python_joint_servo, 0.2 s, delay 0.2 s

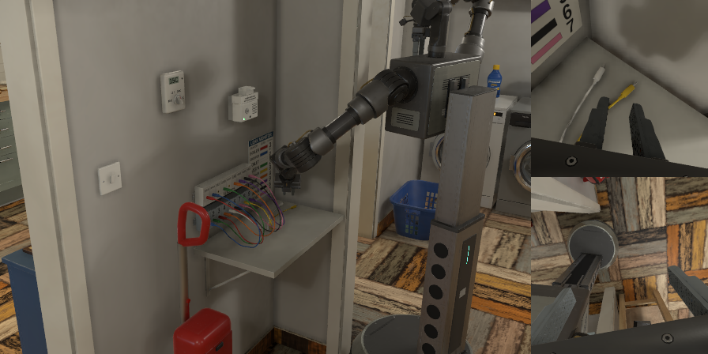R joints -8 142 63 134 -65 64 165, 280 -250 666, 0 0 -100, 34 -94 0, 110. L joints 29 50 -55 89 -36 -10 47, 525 283 100, 41 -49 -77, -77 -63 0, 25. Torso joints 929. Base. Camera -1040 1891 966, 69 -65 -34, -68 -73 0
right.servo_j([-0.134, 2.475, 1.099, 2.335, -1.135, 1.115, 2.871])
right.gripper.move(0.110)
left.servo_j([0.511, 0.868, -0.958, 1.561, -0.632, -0.179, 0.824])
left.gripper.move(0.025)
torso.move(0.929)
base.move(0.000, 0.000, 0.000)

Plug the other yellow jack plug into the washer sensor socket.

right.servo_j([-0.133, 2.475, 1.100, 2.335, -1.134, 1.116, 2.873])
left.servo_j([0.621, 0.699, -1.075, 1.212, -0.707, 0.046, 0.524])
